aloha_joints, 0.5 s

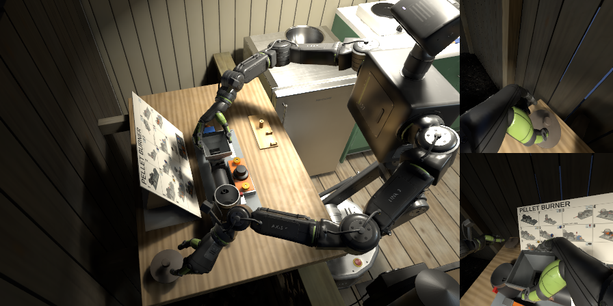R joints 74 34 -71 83 84 -40 54, 609 -17 201, -10 76 -64, 99 11 -1, 82, tips 14 -1 124, 21 96 126, 4 97 125, -12 92 122, -28 96 107. L joints 69 35 -74 61 20 -53 134, 756 326 110, 72 -26 -65, -33 -94 2, 35, tips 15 -12 124, 15 -81 125, 6 -44 74, -10 -40 66, -21 -39 60. Torso joints 463. Base. Camera 651 668 970, -8 -63 -77, -99 14 0
[1.208, 0.610, -1.293, 1.066, 0.342, -0.925, 2.346, 0.37, 0.015, -0.012, 0.124, 0.015, -0.081, 0.125, 0.006, -0.044, 0.074, -0.010, -0.040, 0.066, -0.021, -0.039, 0.060, 1.288, 0.597, -1.234, 1.455, 1.469, -0.694, 0.940, 0.86, 0.014, -0.001, 0.124, 0.021, 0.096, 0.126, 0.004, 0.097, 0.125, -0.012, 0.092, 0.122, -0.028, 0.096, 0.107, 0.463, 0.000, 0.000, 0.000]

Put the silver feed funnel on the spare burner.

[1.208, 0.610, -1.293, 1.066, 0.342, -0.925, 2.346, 0.36, 0.015, -0.012, 0.124, 0.015, -0.081, 0.125, 0.007, -0.043, 0.073, -0.010, -0.041, 0.066, -0.021, -0.039, 0.060, 1.258, 0.600, -1.227, 1.452, 1.475, -0.667, 0.947, 0.70, 0.016, 0.031, 0.123, 0.021, 0.078, 0.127, 0.004, 0.087, 0.125, -0.012, 0.088, 0.122, -0.027, 0.096, 0.106, 0.463, 0.000, 0.000, 0.000]
